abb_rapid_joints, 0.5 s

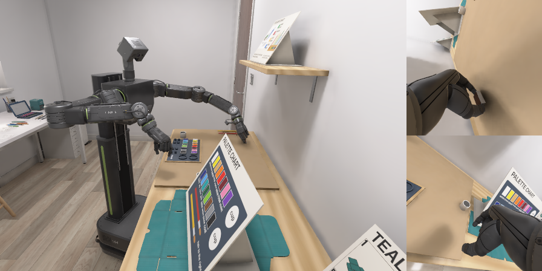R joints 118 86 -116 125 68 -62 44, 462 -340 139, 0 0 -100, 100 2 0, 27, tips 12 12 105, 13 66 106, 5 37 62, -9 34 56, -18 33 50. L joints 85 32 -105 50 131 -36 -89, 718 216 30, 47 12 -88, -24 97 0, 15, tips 13 -18 104, 12 -56 105, 5 -37 60, -9 -34 53, -18 -33 48. Torso joints 691. Base. Camera 921 -1113 563, -32 88 -36, 94 35 3
T_ROB_R: MoveAbsJ [118.0,86.1,-115.7,125.5,68.2,-62.2,43.9], vmax, fine, tool0;
T_ROB_R: g_MoveTo 27.0;
T_ROB_R: Set_thumb [12.3,11.8,104.5];
T_ROB_R: Set_index [12.7,66.4,105.5];
T_ROB_R: Set_middle [5.3,36.5,61.9];
T_ROB_R: Set_ring [-8.6,34.1,55.6];
T_ROB_R: Set_little [-18.3,33.1,49.6];
T_ROB_L: MoveAbsJ [85.1,32.1,-105.1,50.0,131.2,-35.7,-89.3], vmax, fine, tool0;
T_ROB_L: g_MoveTo 15.4;
T_ROB_L: Set_thumb [12.6,-18.5,104.4];
T_ROB_L: Set_index [12.4,-56.0,105.3];
T_ROB_L: Set_middle [5.4,-37.0,60.3];
T_ROB_L: Set_ring [-8.6,-34.0,53.5];
T_ROB_L: Set_little [-18.1,-33.1,48.4];
Set_torso [691.1];
Set_base [0.0,0.0,0.0];

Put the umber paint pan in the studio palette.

T_ROB_R: MoveAbsJ [117.9,86.2,-115.8,125.5,68.1,-62.1,43.9], vmax, fine, tool0;
T_ROB_R: g_MoveTo 26.7;
T_ROB_R: Set_middle [5.3,36.5,62.0];
T_ROB_R: Set_ring [-8.6,34.1,55.7];
T_ROB_R: Set_little [-17.9,33.1,49.4];
T_ROB_L: MoveAbsJ [87.9,39.2,-102.5,70.7,132.7,-45.9,-103.1], vmax, fine, tool0;
T_ROB_L: g_MoveTo 0.2;
T_ROB_L: Set_thumb [13.6,-33.6,100.6];
T_ROB_L: Set_index [14.3,-42.1,101.4];
T_ROB_L: Set_middle [5.5,-37.0,55.5];
T_ROB_L: Set_ring [-8.6,-34.0,51.0];
T_ROB_L: Set_little [-17.6,-33.6,45.1];
Set_torso [692.1];
Set_base [-0.1,0.0,0.0];
